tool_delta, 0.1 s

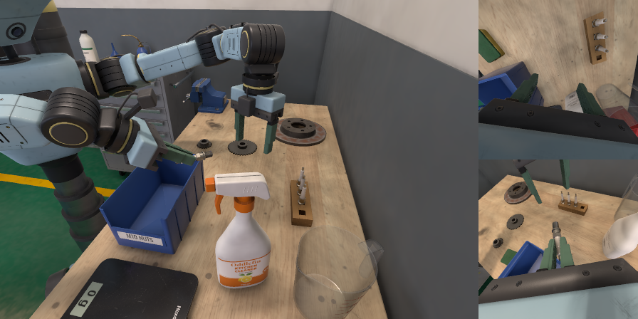R -109 283 412, 69 61 39, 49 1 -87, 9. L 34 287 486, -4 100 -4, 75 0 -66, 76. Camera 489, 0 57 82, 100 0 0

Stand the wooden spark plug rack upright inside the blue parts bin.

R491503466485488513491 L544529516499496481509
